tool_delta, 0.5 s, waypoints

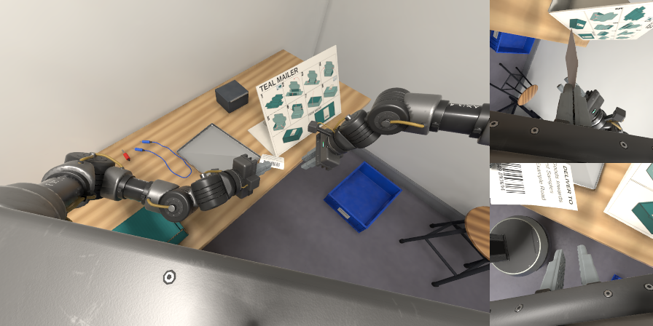R 200 593 373, -41 91 11, 18 -3 98, 21. L 65 552 333, 72 38 58, 10 -88 46, 0. Base. Camera 743, 0 85 53, 100 0 0

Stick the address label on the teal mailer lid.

R501500500500500500500 L500500499500501500499 B475496666
